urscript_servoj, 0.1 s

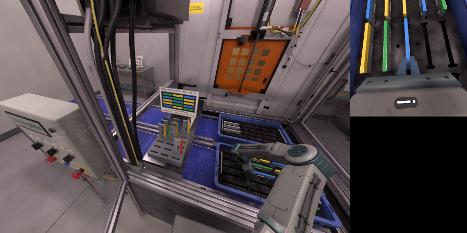R joints 37 68 41 95 -95 73 -33, 579 -221 831, -3 -64 -77, -100 6 0, 9. Torso joints 586. Base. Head 16 35. Camera 8 175 1614, 78 23 -58, 28 -96 0
servoj([0.6467, 1.1935, 0.7088, 1.6636, -1.6506, 1.2721, -0.5721])
rq_move(234)
set_torso([0.586])
set_base([0.000, 0.000, 0.0000])
set_head([0.2804, 0.6193])

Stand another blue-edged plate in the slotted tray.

servoj([0.6457, 1.1944, 0.7080, 1.6622, -1.6505, 1.2726, -0.5722])
rq_move(192)
set_base([0.000, 0.000, -0.0001])
set_head([0.2792, 0.6192])
